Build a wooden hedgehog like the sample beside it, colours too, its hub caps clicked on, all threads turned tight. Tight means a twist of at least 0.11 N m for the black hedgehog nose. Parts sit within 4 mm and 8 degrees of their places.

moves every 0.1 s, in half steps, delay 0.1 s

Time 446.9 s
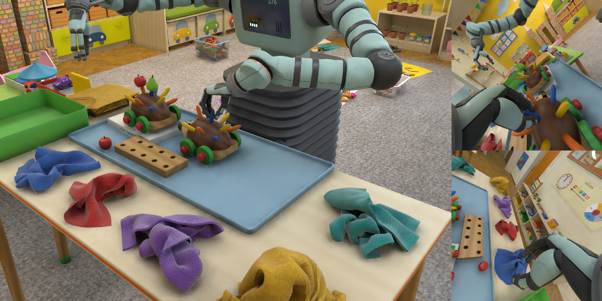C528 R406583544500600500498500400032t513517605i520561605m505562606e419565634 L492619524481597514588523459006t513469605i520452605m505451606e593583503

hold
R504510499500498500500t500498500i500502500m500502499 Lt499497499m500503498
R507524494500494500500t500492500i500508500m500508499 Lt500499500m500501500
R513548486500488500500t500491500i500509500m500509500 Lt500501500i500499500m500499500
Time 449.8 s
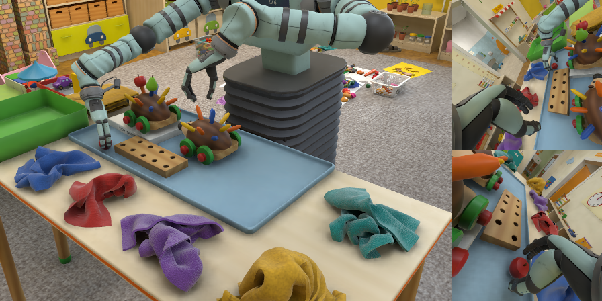C528 R415642532500600500532500405050t513508605i520571605m505571605e433594621 L487595497499600500599501515023t513479605i520443606m506443606e583560498

R501510502
hold
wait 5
R499500502
hold
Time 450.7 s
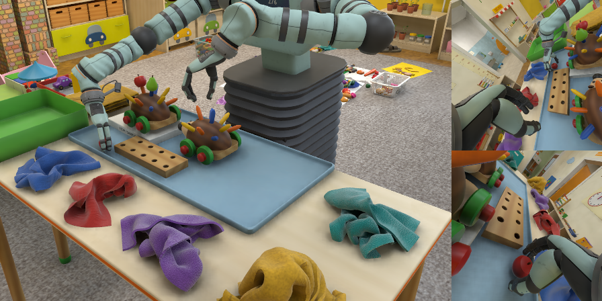C528 R415644532500600500532500405050t513508605i520571605m505571605e434595620 L487595497499600500599501515023t513479605i520443606m506443606e583560498

hold
R503502503t500502500i500498500m500498500
Rt500507500i500492500m500493500
Rt500512500i500488500m500488500
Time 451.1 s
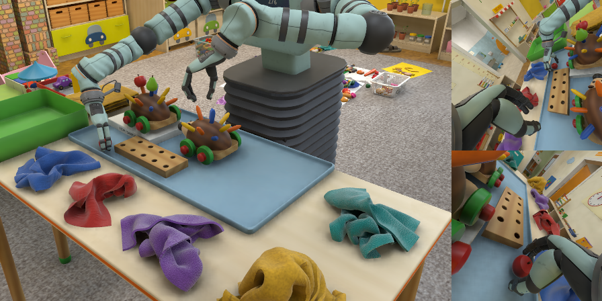C528 R415644532500600500532500405048t513509605i520570605m505570606e434595620 L487595497499600500599501515023t513479605i520443606m506443606e583560498

Rt500505500i500495500m500494500
Rt500505499i500498500m500498499
Rt500507499i499498500m500498499
hold
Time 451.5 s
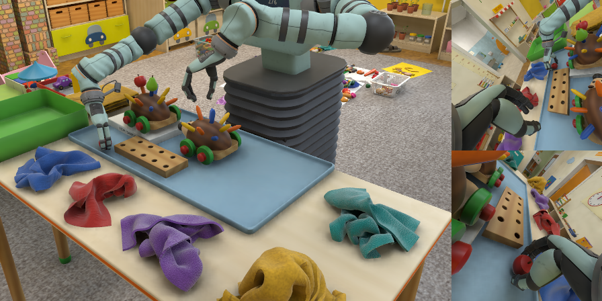C528 R415644532500600500532500405033t513517604i520562605m505562605e434595620 L487595497499600500599501515023t513479605i520443606m506443606e583560498

R502494501i500496499m500496499
R505484503t501506499i500495499m500496499
R516470504498502499500
R528456505495502495500
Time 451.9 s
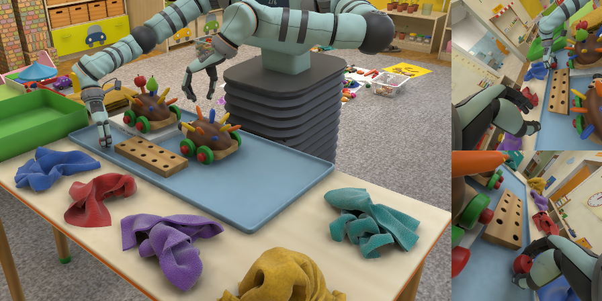C528 R416641532500600500532500405030t512518605i520561605m505561605e433594621 L487595497499600500599501515023t513479605i520443606m506443606e583560498

R547438506494500491500
R567424509493500489500
R582422512490500486500
R594424511488500485500
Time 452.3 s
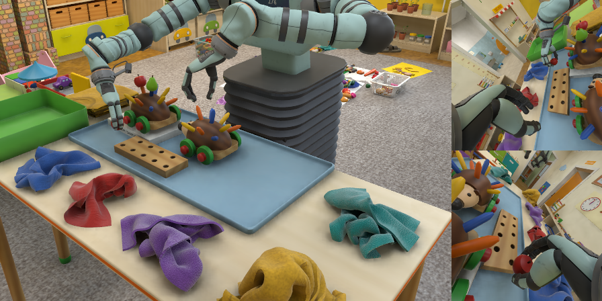C528 R427627533506600494531493405030t513518604i520561605m505561605e430593627 L487595497499600500599501515023t513479605i520443606m506443606e583560498

R602428511488500485500
R606434511487500483500
R613444512487498483500
R615452513487498483500
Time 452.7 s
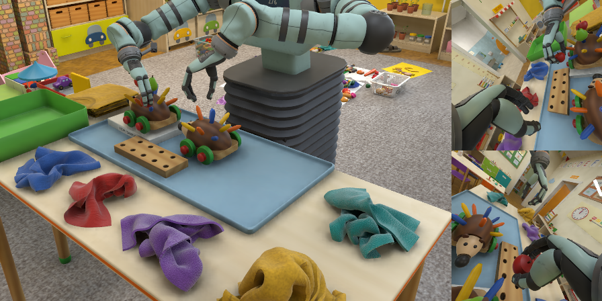C528 R450611535517597485529480406030t513518604i520561605m505561605e428593632 L487595497499600500599501515023t513479605i520443606m506443606e583560498

R608470511490500484500
R599490507490500486500
R579506502493500489500
R556516500496500493500
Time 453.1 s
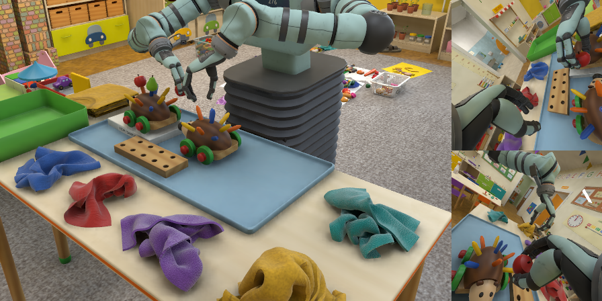C528 R473606536526594477527470408030t513518604i520561605m505561605e430597632 L487595497499600500599501515023t513479605i520443606m506443606e583560498

R534520497
R516520498
R504514499
R502506501
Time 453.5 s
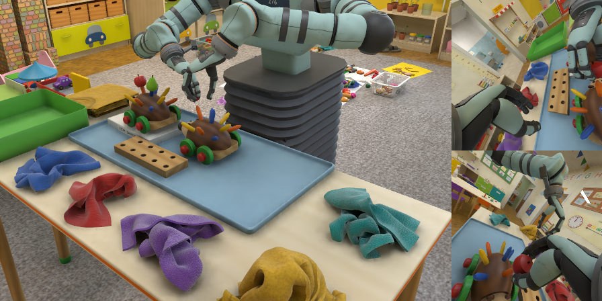C528 R479610535528593476526469409030t513518604i520561605m505561605e433601630 L487595497499600500599501515023t513479605i520443606m506443606e583560498

hold
hold
hold
R501506502499498496500
R501510502498498492500
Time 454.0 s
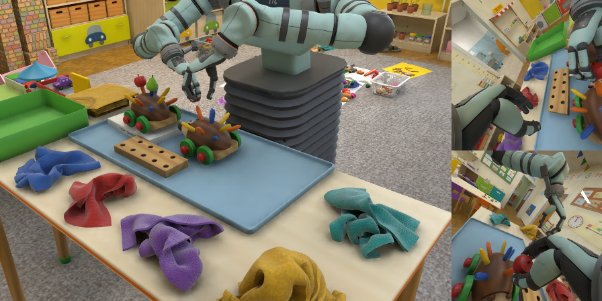C528 R479610535528593476526469409030t513518604i520561605m505561605e434602630 L487595497499600500599501515023t513479605i520443606m506443606e583560498

R502512499
R504512499
R504512499
R504514499
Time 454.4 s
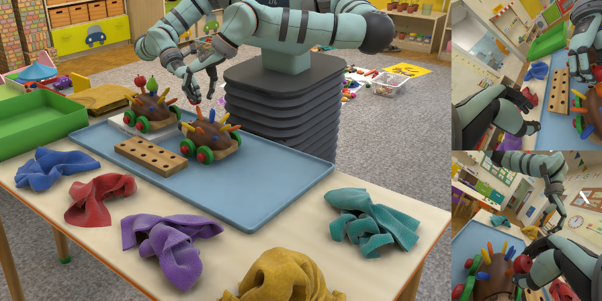C528 R480612534532592476526467409030t513518604i520561605m505561605e435604631 L487595497499600500599501515023t513479605i520443606m506443606e583560498

R504514499
R506516498
R506516498
R505514497
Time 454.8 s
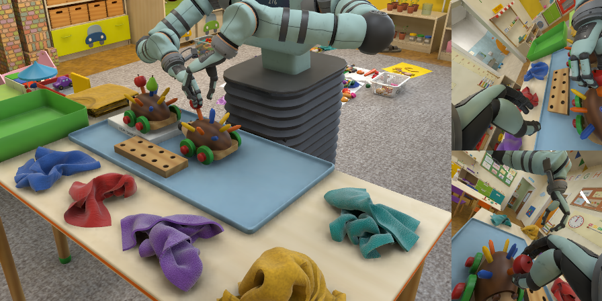C528 R481615534532592476526467409030t513518604i520561605m505561605e436605631 L487595497499600500599501515023t513479605i520443606m506443606e583560498

R504510499
R502508499
hold
hold
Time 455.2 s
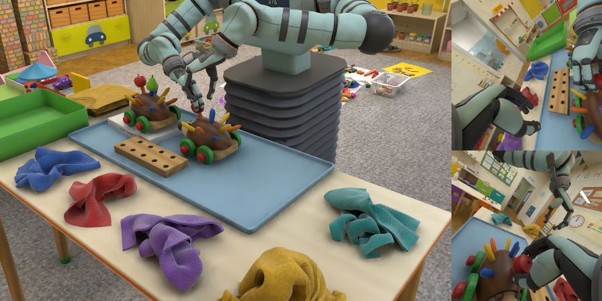C528 R481617533532592476526467409030t513518604i520561605m505561605e437606631 L487595497499600500599501515023t513479605i520443606m506443606e583560498

hold
Rt500503500i500498500m500499500 L507500496
Rt500499500i500499500m500499500 L516498490
Ri500501500m500501500 L530498480
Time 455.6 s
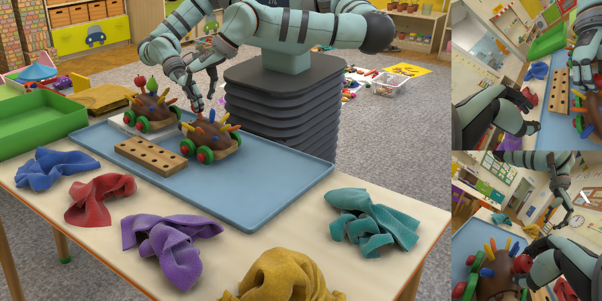C528 R481617533532592476526467409030t513518604i520561605m505560605e437607631 L487595497499600500599501515023t513479605i520443606m506443606e584560498

R501500504t500499500i500502500m500502500 L541500469
R499494504t500498500i500503500m500503500 L546502463
R496486507t500497500i500503500m500503500 L546502463
R489478520501496502500t500494500i500506500m500506500 L536504472
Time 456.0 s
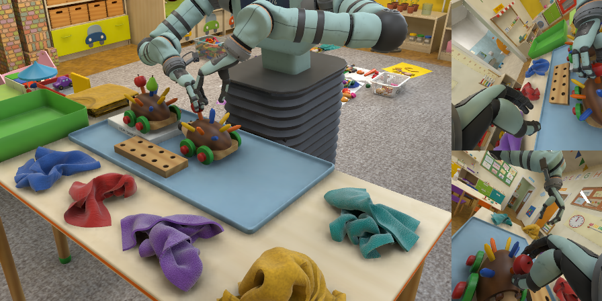C528 R481617533532592476526467409034t512516605i520563605m505562605e437606631 L495595490499600500599501515023t513479605i520443606m506443606e591559499

R480472534501494504500 L524502481
R469468556502488506500t500496500m500504500e466468536 L512502491
R460468575503484510500e460460552
R450476594505478513500e459452571
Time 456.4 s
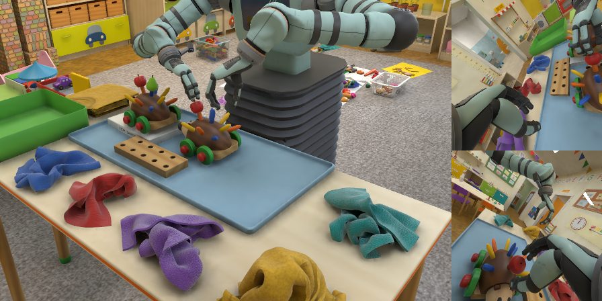C528 R477611540530593478531468410045t512511605i520568605m505568605e432601636 L501595485499600500599501515023t513479605i520443606m506443606e596559499

R443486606506474517500e464450584 L501500504
R442496610506472517500
R443506612506470517500
R441514613507470519500
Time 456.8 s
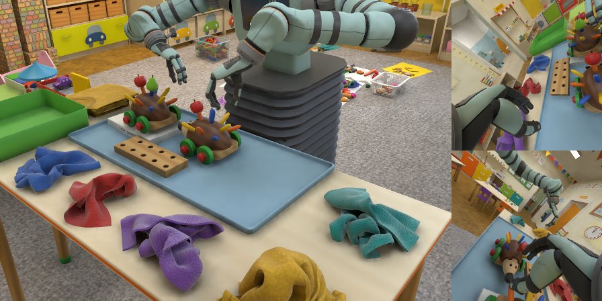C528 R465607562522596486550476416046t512510605i520568605m505569605e424592654 L501595485499600500599501515023t513479605i520443606m506443606e597559499

R441522613509470518500
R444532610509470518500
R445540607506472517500e516470578
R451546596506476515500e520480567
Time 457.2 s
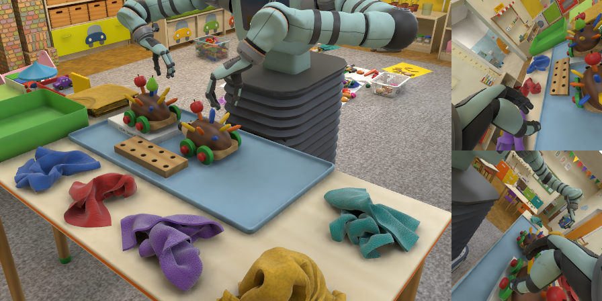C528 R452611586511599494569488429046t512510605i520568605m505569605e425582675 L501595485499600500599501515023t513479605i520443606m506443606e596559499

R459552581508478514500
R470554560507484511500
R481548538504490507500
R491538519
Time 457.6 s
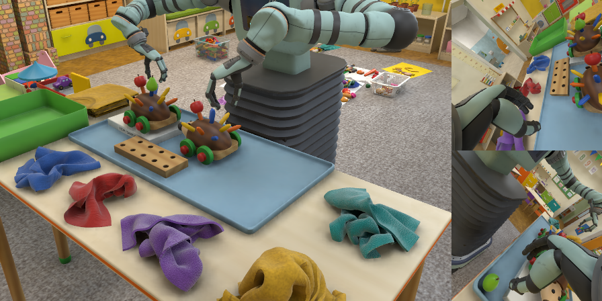C528 R443621604502600499580498440046t512510605i520568605m505569605e429580688 L501595485499600500599501515023t513479605i520443606m506443606e596559499

R498526507
hold
R502504501
hold
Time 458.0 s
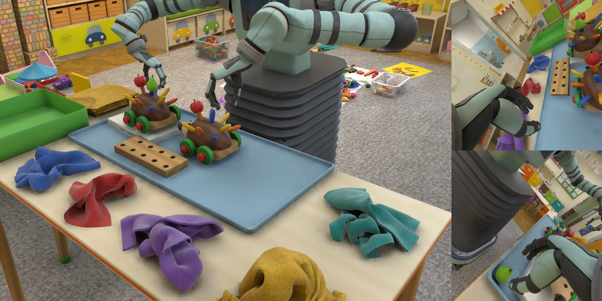C528 R441627606500600500581500442046t512510605i520568605m505569605e430582689 L501595485500600500599500515023t513479605i520443606m506443606e596559499

hold
hold
R502512501t500503500i499499500
R502524501t501509499i499496500m500496500
R502538501t500503500i500499500m500499500
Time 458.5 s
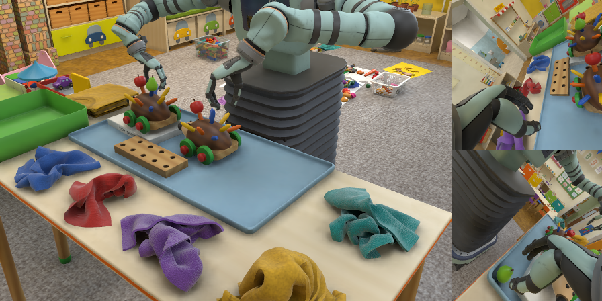C528 R442629606500600500581500442045t512511605i520568605m505569605e431582689 L501595485499600500599500515023t513479605i520443606m506443606e596559499

R502550501t501509499i500495500m500495500
R502552499t500497500i501500500m500499500
R502546499i500501500
R502534501501498502500i500501500m500501500
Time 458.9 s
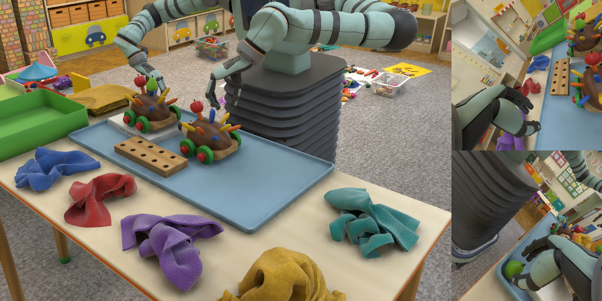C528 R442639606500600500581500442036t513516604i520565605m505565605e433589689 L501595485500600500599500515023t513479605i520443606m506443606e596559499

R502520501
R502510501500500500500
hold
hold
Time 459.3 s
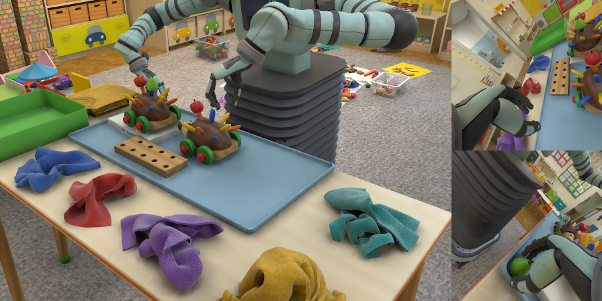C528 R442642606500600500582500442041t513512604i520566605m505566605e434592688 L501595485499600500599501515023t513479605i520443606m506443606e596559499

hold
Rt500501500
Rt500506500i500495500m500495500
hold
Rt500501500i500495500
Ri500495500m500496500
Ri500498500m500498500
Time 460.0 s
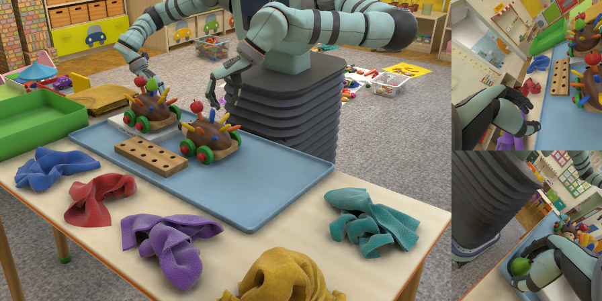C528 R442642606500600500582500442035t512514604i520561605m505561605e434591688 L501595485500600500599500515023t513479605i520443606m506443606e596559499

Rt501505500m500499500
Rt501508499i500499499m500499499
hold
hold
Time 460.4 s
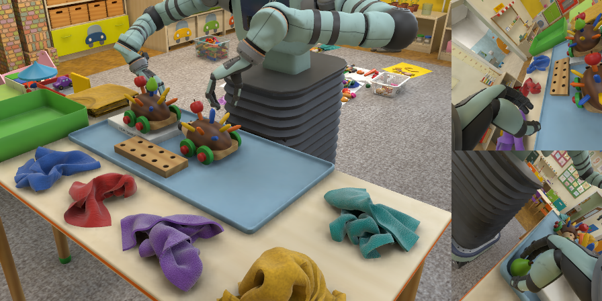C528 R442642606500600500582500442032t513514604i520558605m505559604e434592688 L501595485500600500599500515023t513479605i520443606m506443606e596559499

hold
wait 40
R504498499
R504490499
R508474492500498500500
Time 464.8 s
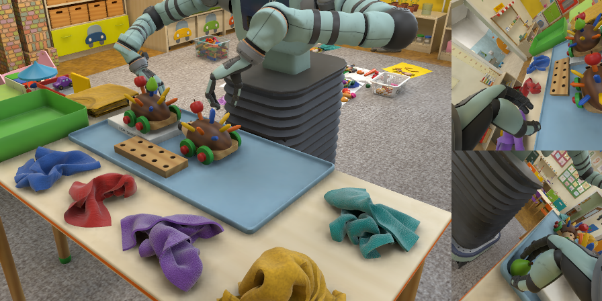C528 R442642606500600500582500442029t513516604i520558604m505558604e434591688 L501595485500600500599500515023t513479605i520443606m506443606e596559499

R514458484501498502500t500505499i500498500m500498500
R521442470502496501500t500504500
R530426457503494503500t499501501i500499501m500499501e468478450
R536416447503494503500t500500501i500501501
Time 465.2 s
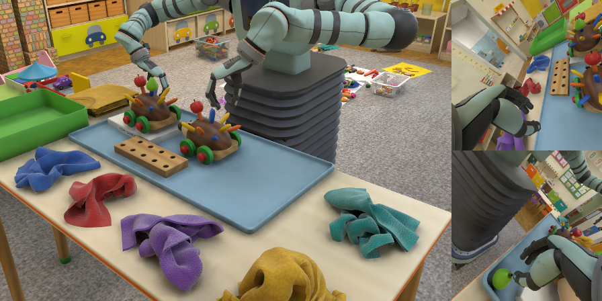C528 R445631601499600501583502444021t513522603i520556604m505557604e430587685 L501595485500600500599500515023t513479605i520443606m506443606e596559499

R542410439505492503500t499499501i500501501
R547410434505492503500t500502500i500499500m500499500
R548412432503492503500t500506499i499496499m500497499
R549420427503490503500t500500501i500499500m500500501
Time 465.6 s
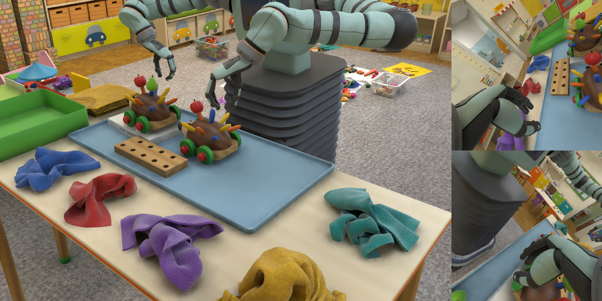C528 R454611587495600505586507449021t513523604i520556605m505556605e422581667 L501595485500600500599500515023t513479605i520443606m506443606e596559499

R553430420505490503500t500498500i500501500
R558440413505492503500
R561448410503492503500t500499500
R564458407501492504500m500500499e530472370
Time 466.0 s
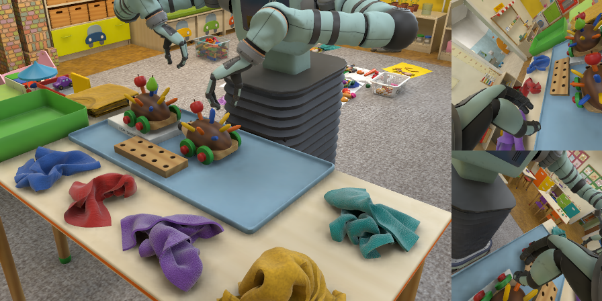C528 R465596569492599509589511456022t513522604i520556605m505557606e419573640 L501595485500600500599500515023t513479605i520443606m506443606e596559499

R564464405502492506500e543472373
R564478405503490503500
R564494407503490503500 L501500502
R563514407501492504500
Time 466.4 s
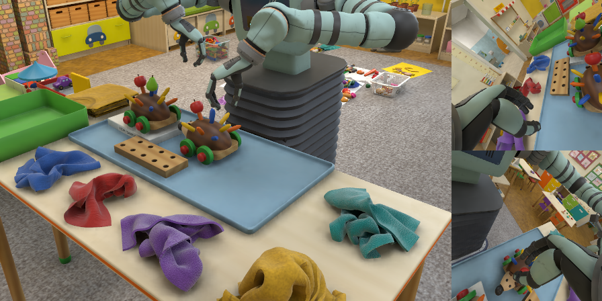C528 R479590548488598512592516463022t513522604i520556605m505557605e428566613 L501595485500600500599500515023t513479605i520443606m506443606e596559499

R561532408501492504500
R554544415501492504500
R545554428501494502500
R532554450499496502500
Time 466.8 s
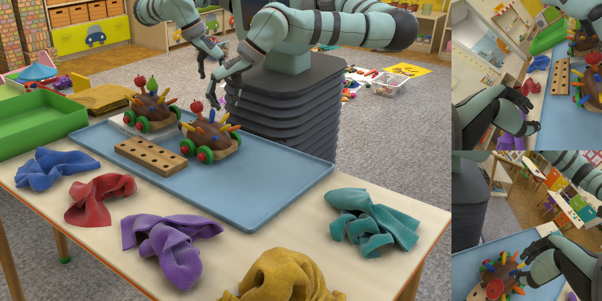C528 R492597528484597515593520469022t513522604i520556605m505557605e445565592 L501595485499600500599501515023t513479605i520443606m506443606e596559499

R519550470498496501500
R507540486
R499528498
R497516503
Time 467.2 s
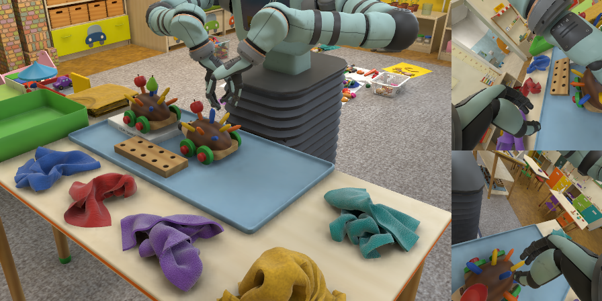C528 R495606522483597515594521472022t513522604i520556605m505557605e454569586 L501595485499600500599501515023t513479605i520443606m506443606e596559499

hold
hold
R501502504
hold
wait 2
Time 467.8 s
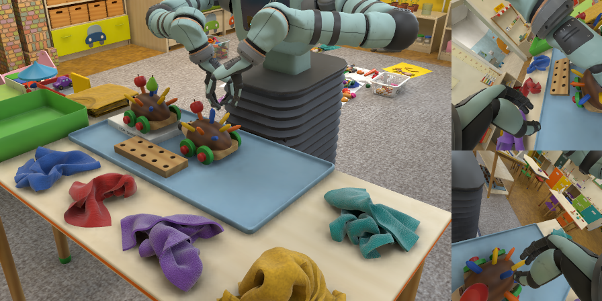C528 R495607522483597514594521471022t513522604i520556605m505557605e454571587 L501595485499600500599501515023t513479605i520443606m506443606e596559499

hold
hold
R497502505
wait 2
Rt500499500i500501500m500501500
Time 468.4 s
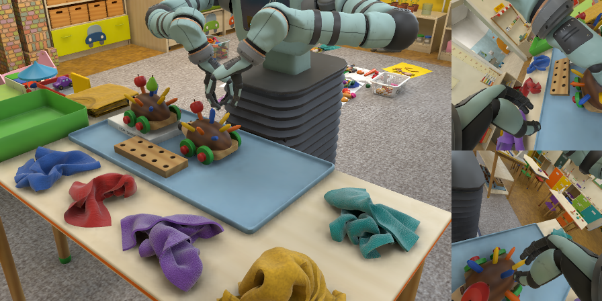C528 R495607522483597514594520471022t513522604i520557605m505557605e454571587 L501595485499600500599501515023t513479605i520443606m506443606e596559499

Rt500493500i500506500m500506500
Rt500488500i500511500m500511500
Rt500490500i500510500
hold
hold
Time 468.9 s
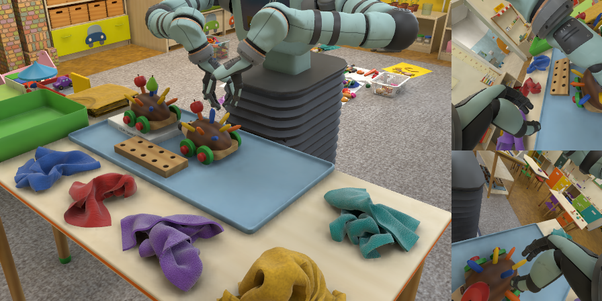C528 R495607522483597514594521471042t513512605i520567605m505567605e454571587 L501595485499600500599501515023t513479605i520443606m506443606e596559499

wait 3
R501496502
R502490501
R500482506
R495476514500502500500
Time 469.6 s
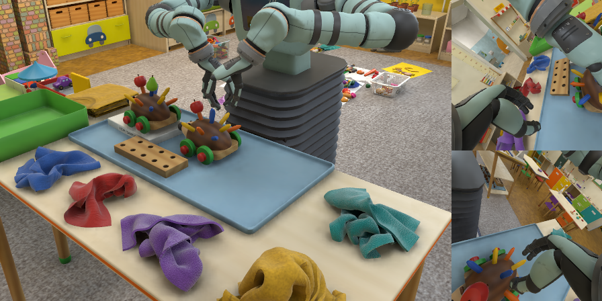C528 R495606522483597514594520471044t513511605i520568605m505568605e454570587 L501595485499600500599501515023t513479605i520443606m506443606e596559499

R483474531498504501500
R472476551498506499500
R457480571497506495500
R441488592495508495500
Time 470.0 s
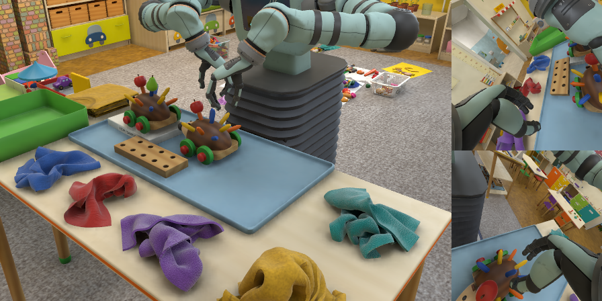C528 R492601528484598514593520468044t513511605i520568605m505568605e447568591 L501595485499600500599501515023t513479605i520443606m506443606e596559499

R434498602495510495500e418522596
R433506606497510495500e427526608
R433514606497510495500
R433520606497512495500
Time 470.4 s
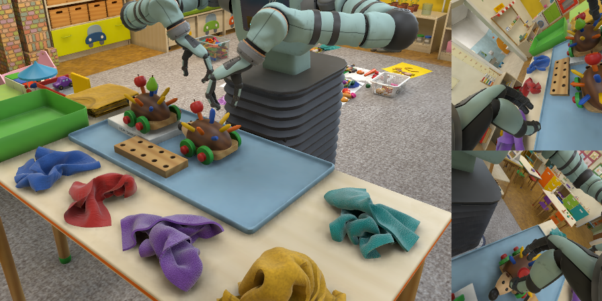C528 R478599548488599509591515461044t513511605i520568605m505568605e429573613 L501595485499600500599501515023t513479605i520443606m506443606e596559499

R433524606497512495500
R433526606497510495500
R432530605497510495500
R434536604497510495500e499510639
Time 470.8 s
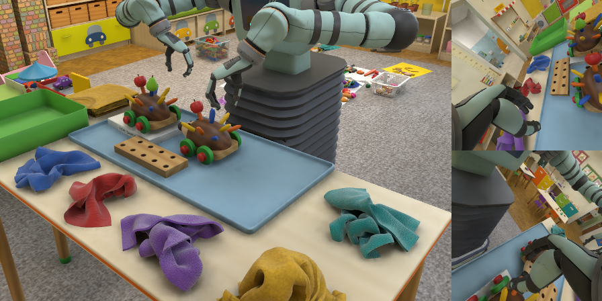C528 R464604571493600506588509453044t513511605i520568605m505568605e420577642 L501595485499600500599501515023t513479605i520443606m506443606e596559499

R436542602497510495500
R437546599497510495500
R443550589497510495500
R452556577497508497500
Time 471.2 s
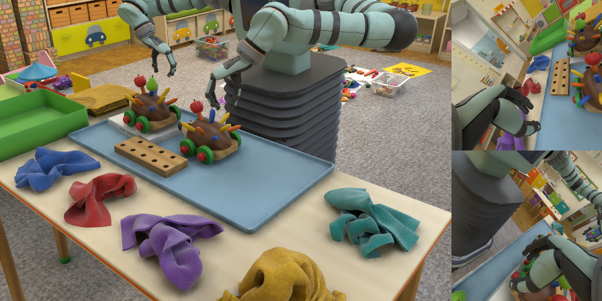C528 R450612593497600502584503446044t513511605i520568605m505568605e422578673 L501595485499600500599501515023t513479605i520443606m506443606e596559499

R464554559498506499500
R474548542
R485538522500502500500
R496528509e507518504
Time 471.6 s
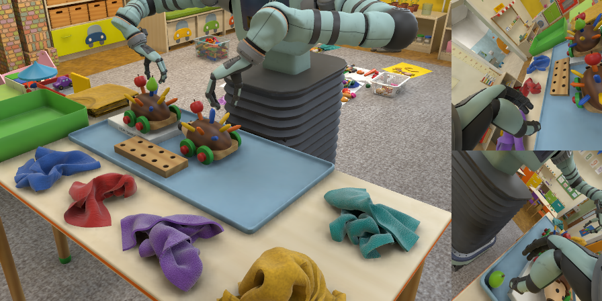C528 R442623606500600500582500442044t513511605i520568605m505568605e429578689 L501595485499600500599501515023t513479605i520443606m506443606e596559499

R501516504
R502506501
hold
hold
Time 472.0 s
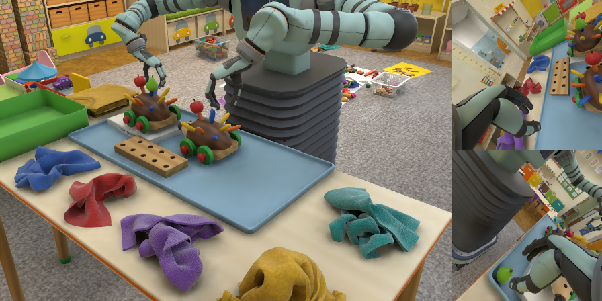C528 R441627607500600500581500442044t513511605i520568605m505568605e430580690 L501595485500600500599500515023t513479605i520443606m506443606e596559499

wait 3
R502502499
R504502499
hold
hold
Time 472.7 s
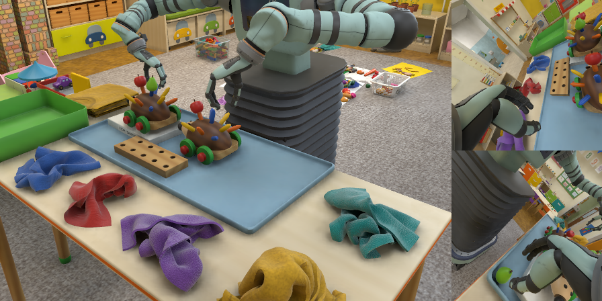C528 R442627606500600500581500442044t513511605i520568605m505568605e430580690 L501595485500600500599500515023t513479605i520443606m506443606e596559499

Rt500501500i500499500
R502512501t500503500m500499500
R502524499t500508499i500497500m500497500
R500540500t500502500i500499500m500499500
R500552500t500499500
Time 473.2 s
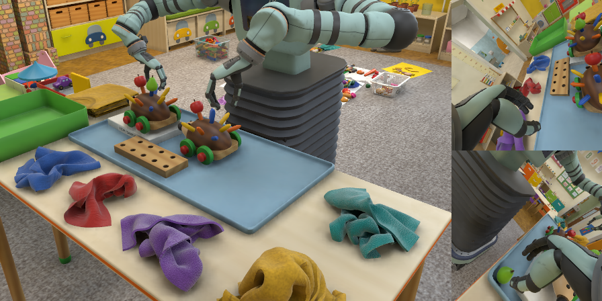C528 R442629606500600500581500442040t513514604i520567605m505567605e430582689 L501595485499600500599500515023t513479605i520443606m506443606e596559499

R502554499
R502548499
R502534499
R501520502
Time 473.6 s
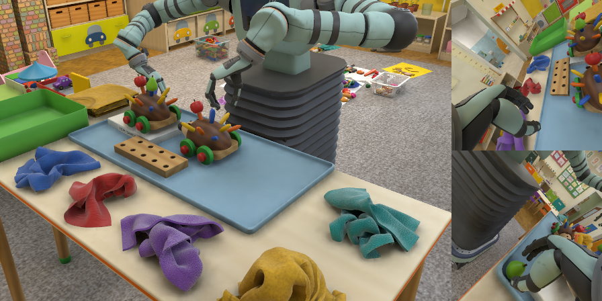C528 R442640606500600500581500442040t513513604i520566605m505566605e433589688 L501595485500600500599500515023t513479605i520443606m506443606e596559499

R501510502
hold
hold
Rt500503500i500497500m500498500
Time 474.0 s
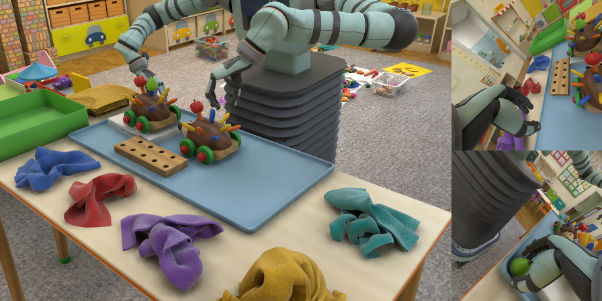C528 R441642606500600500581500442041t513513604i520566605m505566605e433591688 L501595485499600500599501515023t513479605i520443606m506443606e596559499

Rt500505500i500495500m500492500
Rt500501500i500495500m500490500
Rt500499500i500495500m500496500
Rt500499500i500495500m500497500
Rt500501500i499500500m501500500
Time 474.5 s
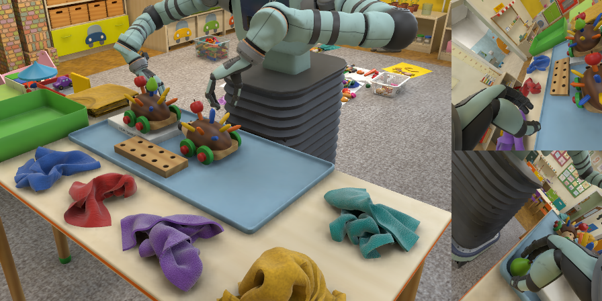C528 R441642606500600500581500442033t513513604i520561605m505558605e433591688 L501595485500600500599500515023t513479605i520443606m506443606e596559499

Rt500506500i500499500m500497500
Rt501509499i500499499m500497499
hold
hold
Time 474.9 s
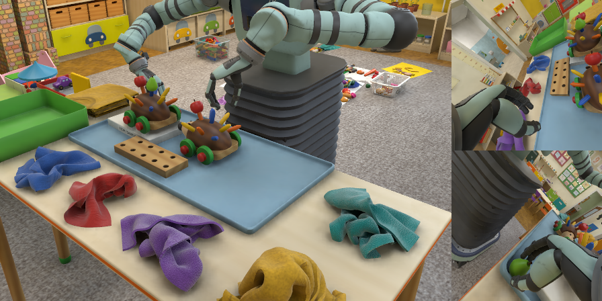C528 R441642606500600500581501442030t513514605i520558605m505556605e433591688 L501595485500600500599500515023t513479605i520443606m506443606e596559499

hold
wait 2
R504494499
R507484496
R512468489500498500500t500506499i500498500m500498500
